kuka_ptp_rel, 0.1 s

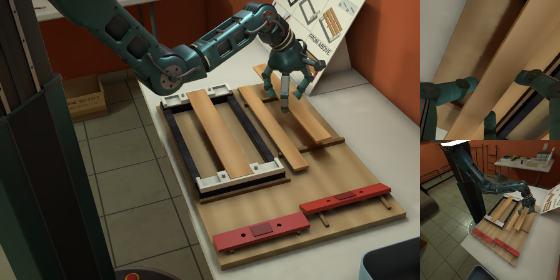R joints -61 26 79 -12 -66 -162, 349 438 888, 1 1 -100, -72 -69 -1, 61, tips 0 -27 151, 38 22 152, -39 22 153. Torso joints 740. Base. Camera 700 -623 1590, -39 70 -59, 90 43 -7

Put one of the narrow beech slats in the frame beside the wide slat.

GRIP(46.1)
